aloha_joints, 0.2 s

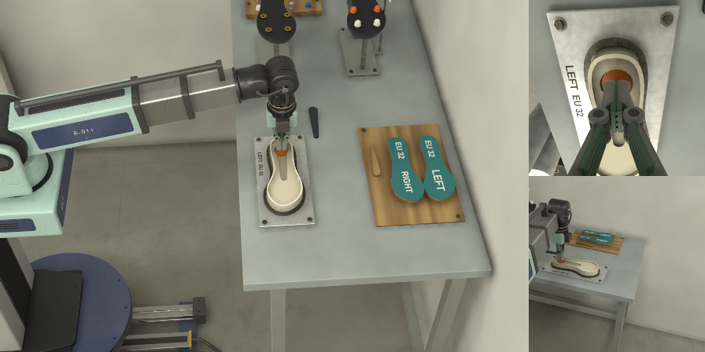R joints -6 96 87 87 2 -96 -84, 678 69 855, 0 3 -100, 100 0 0, 0. Torso joints 521. Base. Camera 589 -1201 2212, 2 65 -76, 100 -6 -2
[-0.097, 1.684, 0.087, 0.087, 0.033, -1.680, -1.471, 0.00, 0.521, 0.000, 0.000, 0.000]

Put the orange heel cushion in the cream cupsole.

[-0.097, 1.670, 0.087, 0.087, 0.033, -1.666, -1.472, 0.00, 0.521, 0.000, 0.000, 0.000]
